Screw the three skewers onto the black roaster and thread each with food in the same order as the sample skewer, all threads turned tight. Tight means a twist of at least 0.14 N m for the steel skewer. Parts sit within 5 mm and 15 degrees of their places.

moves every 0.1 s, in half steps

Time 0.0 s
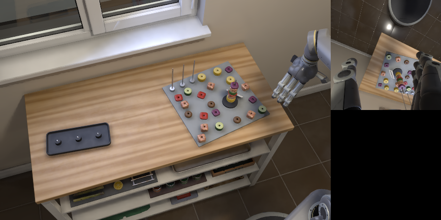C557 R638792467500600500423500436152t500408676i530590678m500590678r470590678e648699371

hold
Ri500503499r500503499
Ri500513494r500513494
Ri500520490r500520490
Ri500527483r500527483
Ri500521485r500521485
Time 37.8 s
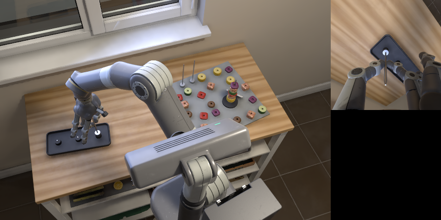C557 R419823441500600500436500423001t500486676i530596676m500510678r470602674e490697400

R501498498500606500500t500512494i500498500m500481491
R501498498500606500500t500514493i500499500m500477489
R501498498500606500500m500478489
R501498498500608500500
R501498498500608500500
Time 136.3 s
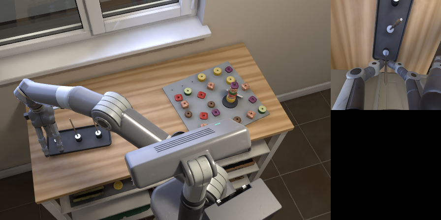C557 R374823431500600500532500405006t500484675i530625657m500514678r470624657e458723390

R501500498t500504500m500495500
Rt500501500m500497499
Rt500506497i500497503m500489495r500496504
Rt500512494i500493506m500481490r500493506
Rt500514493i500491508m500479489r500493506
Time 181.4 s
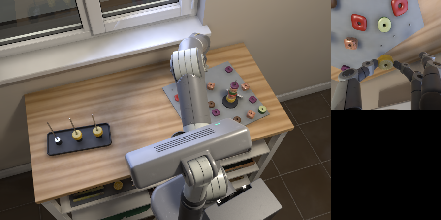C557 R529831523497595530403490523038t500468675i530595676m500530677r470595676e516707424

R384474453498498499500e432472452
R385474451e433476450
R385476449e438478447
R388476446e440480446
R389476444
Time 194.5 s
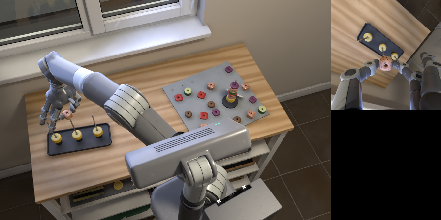C557 R397797436493600493431490428030t500472675i530598675m500525677r470599675e473698379

R502500501
hold
R502500501
R502514501
R502528501
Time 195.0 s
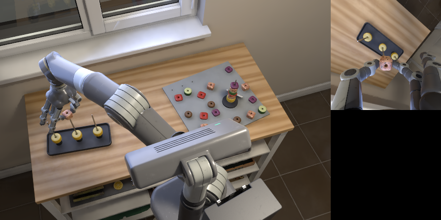C557 R397798436493599493431490429030t500472675i530598675m500525677r470599675e473698379

R499534502
R500536500
R502536501
R502536501
R501540498506500508500
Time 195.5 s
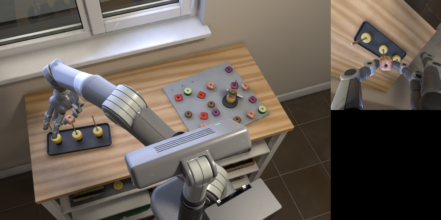C557 R397808436493599493431490429030t500472675i530598675m500525677r470599675e471701381

R501546496514498516500e508482479
R504546495521498522500e514474466
R505546495524500527500e521470470
R505548495525500528500e524472482
R504554495525500528500
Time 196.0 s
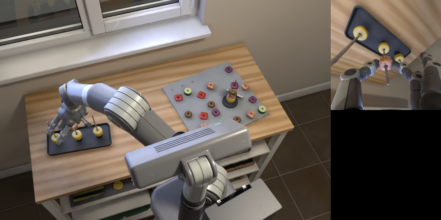C557 R397822436473596511433490426030t500472675i530598675m500525677r470599675e474696375

R504562495524500525500i500499500r500499500
R503558497518500517500t500503499m500495499
R502548499t500499500i500501500m500501500r500501500
R502530499t500498500i500501500m500502500r500501500
Rt500497500m500503500
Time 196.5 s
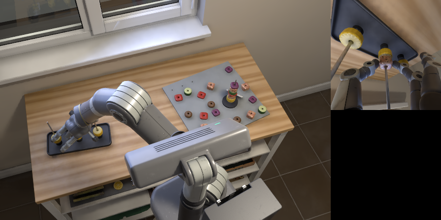C557 R398836435462590523434491425033t500470676i530599675m500527678r470599675e475698381

R500500500t500496500m500503500
Rt500494500i500508495m500506500r500508495
Rt500494500i500515491r500514491
Rt500496500i500520487m500504500r500519487
R502496501i500515489m500503500r500516489
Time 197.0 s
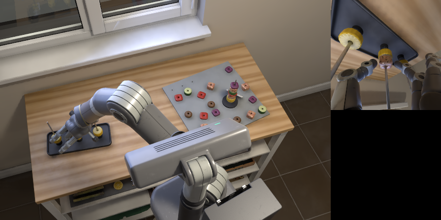C557 R398836435462590523434491425046t500464676i530609669m500533678r470609669e475698382

R500478500t500499500i500510492r500512491
R500458500t500499500
R501434498r500503497
R502418501i500505496
R504406501498502499500
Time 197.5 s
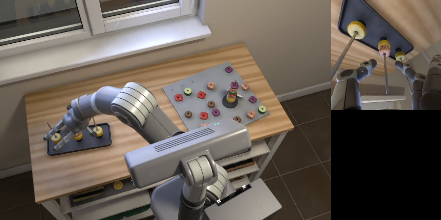C557 R398822435461589523435491425049t500463676i530622659m500535678r470622659e480691375

R512400501497504497500r500504496e535464448
R533398501495506495500
R554404500494510492500
R586424505492512492500
R610448506492514492500
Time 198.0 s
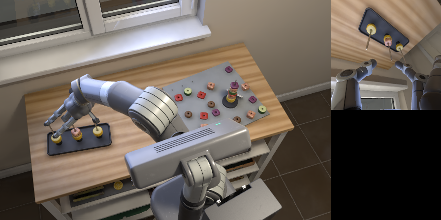C557 R410796435466592521429490430049t500463676i530625657m500535678r470622660e495680364

R623474505491516489500
R630496503487516488500
R631514505487516488500
R631522505487518488500
R629528505485518487500
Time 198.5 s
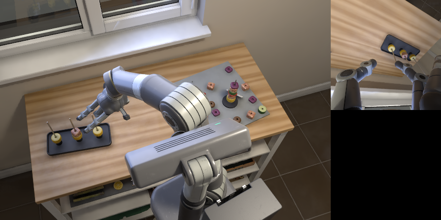C557 R446795436477596515419489443049t500463676i530625657m500535678r470622660e514673362

R628534504484518489500
R625542506486516490500
R626544504486516490500
R626546504486516492500e498502514
R623548505488516492500
